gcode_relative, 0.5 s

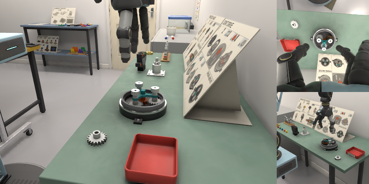R 610 37 195, 0 0 -100, 9 100 0, 89, tips 0 -57 176, 30 122 160, 0 55 178, -30 122 160. Camera 681 -533 313, -7 91 -40, 100 8 1

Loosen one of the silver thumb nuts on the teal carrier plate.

G91 G1 X2.6 Y-3.3 Z-12.4 A-0.2 B0.3 C-39.0 S50.5
M100 (thumb) 0.0 16.8 0.0
M100 (middle) 0.0 -17.6 0.0
